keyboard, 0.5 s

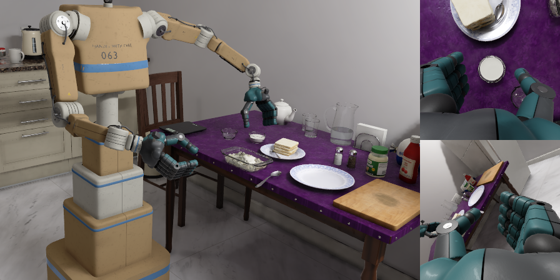R -39 589 1547, 96 26 11, -11 69 -72, 44, tips 0 -36 180, 43 33 183, 14 33 183, -14 33 183, -43 33 183. L 290 656 2309, 16 94 -31, -88 0 -47, 117, tips 0 74 180, 43 -69 183, 14 -69 183, -14 -69 183, -43 -69 183. Camera 765, 2 32 95, 100 -6 0

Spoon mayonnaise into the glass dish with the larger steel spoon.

L> a4 f49 s3 e1 x18 thumb 0 -7 0 index 0 9 0 middle 0 9 0 ring 0 9 0 little 0 9 0
